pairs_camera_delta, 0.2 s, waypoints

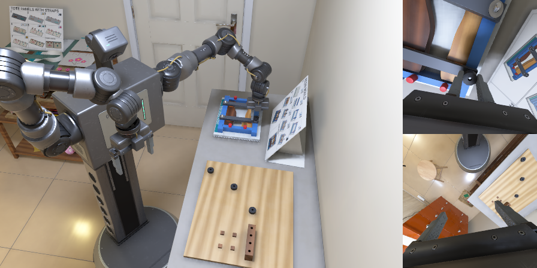R -205 80 1085, 1 74 67, 70 -49 52, 110. L 293 -87 1872, 1 74 67, 100 5 -7, 29. Base. Camera 1282, -1 -74 -67

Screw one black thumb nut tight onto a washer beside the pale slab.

R: position x=+0 y=+0 z=+0 | L: position x=+0 y=+0 z=+0 rotation rx=+0.7 ry=+22.8 rz=+20.3 grip=-11 | base forward=+0 left=+0 turn_left=+0.0
